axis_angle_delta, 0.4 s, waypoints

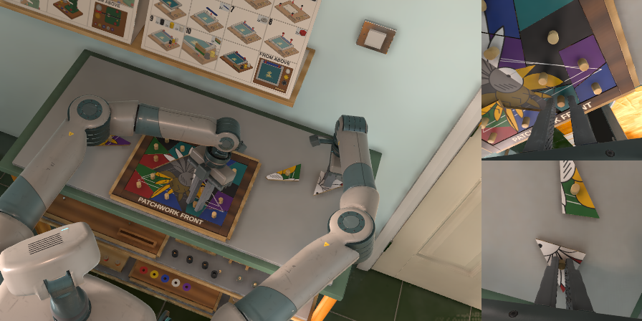R 773 -391 38, 0 0 -100, 99 16 0, 11. L 540 -57 48, -34 16 -93, -41 -91 0, 23. Base. Camera -192 -312 1451, 54 11 -83, 34 -93 10

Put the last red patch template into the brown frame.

right position: -1.0 0.8 2.8; rotation: 0.03 0.06 1.00 2.5; gripper: 0.0
left position: 0.3 0.9 2.9; rotation: -0.01 -0.41 0.91 2.2
base: 0.0 0.0 0.0
